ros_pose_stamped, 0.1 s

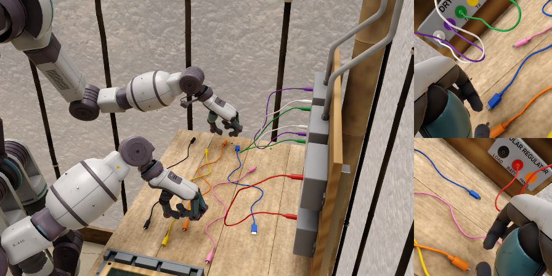R 525 -156 50, 4 -12 -99, 98 -21 7, 11, tips 24 36 133, 26 81 135, 9 54 93. L 655 325 45, 12 14 -98, -95 32 -7, 11, tips 24 -36 133, 26 -80 135, 9 -54 93. Base. Camera 602 -1046 872, -1 85 -52, 100 2 0
right_pose: {position: {x: 0.5249, y: -0.1557, z: 0.0499}, orientation: {x: 0.777, y: 0.626, z: -0.020, w: 0.059}}
right_gripper: {position: 0.0107}
right_thumb: {thumb_x: 0.0240, thumb_y: 0.0361, thumb_z: 0.1334}
right_index: {index_x: 0.0259, index_y: 0.0805, index_z: 0.1353}
right_middle: {middle_x: 0.0089, middle_y: 0.0539, middle_z: 0.0925}
left_pose: {position: {x: 0.6555, y: 0.3247, z: 0.0454}, orientation: {x: -0.583, y: 0.807, z: 0.024, w: 0.089}}
left_gripper: {position: 0.0113}
left_thumb: {thumb_x: 0.0236, thumb_y: -0.0355, thumb_z: 0.1329}
left_index: {index_x: 0.0260, index_y: -0.0804, index_z: 0.1351}
left_middle: {middle_x: 0.0088, middle_y: -0.0541, middle_z: 0.0929}
base: {forward: 0.0000, left: 0.0000, turn_left: 0.000}

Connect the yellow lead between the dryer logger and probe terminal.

right_pose: {position: {x: 0.5242, y: -0.1551, z: 0.0445}, orientation: {x: 0.777, y: 0.626, z: -0.016, w: 0.060}}
right_gripper: {position: 0.0109}
right_thumb: {thumb_x: 0.0239, thumb_y: 0.0363, thumb_z: 0.1334}
right_index: {index_x: 0.0256, index_y: 0.0812, index_z: 0.1353}
right_middle: {middle_x: 0.0089, middle_y: 0.0539, middle_z: 0.0926}
left_pose: {position: {x: 0.6555, y: 0.3238, z: 0.0458}, orientation: {x: -0.583, y: 0.807, z: 0.023, w: 0.090}}
left_gripper: {position: 0.0112}
left_thumb: {thumb_x: 0.0238, thumb_y: -0.0353, thumb_z: 0.1332}
left_index: {index_x: 0.0260, index_y: -0.0803, index_z: 0.1352}
left_middle: {middle_x: 0.0080, middle_y: -0.0542, middle_z: 0.0927}
base: {forward: 0.0002, left: -0.0001, turn_left: 0.000}
